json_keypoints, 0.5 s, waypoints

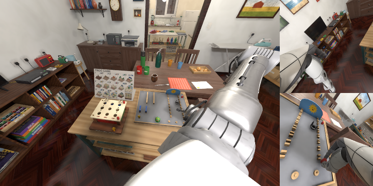R 174 -643 39, -8 -2 -100, 19 -98 0, 3, tips 16 36 133, 17 63 135, 7 48 71, -11 36 71. L 353 418 493, -1 0 -100, -97 -26 1, 104, tips 9 10 133, 25 -112 135, 6 -113 135, -11 -113 131. Base. Head -42 42. Camera 114 -57 718, 55 -50 -67, -67 -74 0
{"right": {"points": [184.0, -640.6, 159.1, 171.9, -631.3, 39.5, 176.3, -653.7, 39.5], "thumb": [16.3, 36.5, 133.5], "index": [17.2, 63.3, 135.0], "middle": [7.1, 47.6, 70.8], "ring": [-11.0, 36.4, 70.7]}, "left": {"points": [353.5, 417.8, 612.6, 293.0, 402.0, 492.9, 412.6, 433.8, 492.2], "thumb": [8.8, 9.9, 133.1], "index": [24.9, -112.5, 134.8], "middle": [6.5, -112.6, 135.3], "ring": [-11.4, -113.2, 131.3]}, "base": [0.0, 0.0, 0.000], "head": [-0.733, 0.734]}

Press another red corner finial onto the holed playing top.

{"right": {"points": [184.2, -639.5, 182.3, 172.4, -631.7, 62.7, 176.3, -651.3, 62.7], "thumb": [20.9, 72.7, 116.2], "index": [24.4, 28.3, 116.0], "middle": [7.0, 47.5, 71.4], "ring": [-11.0, 36.3, 70.7]}, "left": {"points": [353.3, 418.3, 612.5, 292.9, 402.3, 492.8, 412.4, 434.1, 492.2]}}
